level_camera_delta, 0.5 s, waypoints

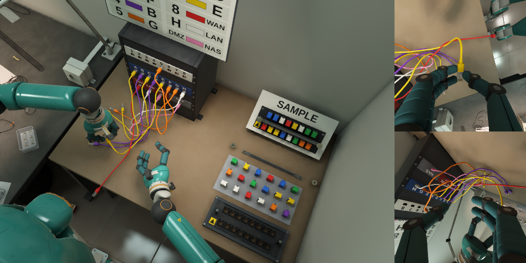R -118 1005 408, -23 32 92, -74 55 -38, 42, tips 0 -30 146, 12 29 147, -12 29 146. L -278 1011 461, -1 100 0, -79 -1 -61, 8, tips 0 12 145, 12 -12 147, -12 -12 146. Base. Camera 1171, 3 90 43, 100 -3 0

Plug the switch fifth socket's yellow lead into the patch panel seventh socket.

R410516522546464475501t500501500i500499500m500500500 L512484501500515500492t500491497i500508497m500507497 B500500500
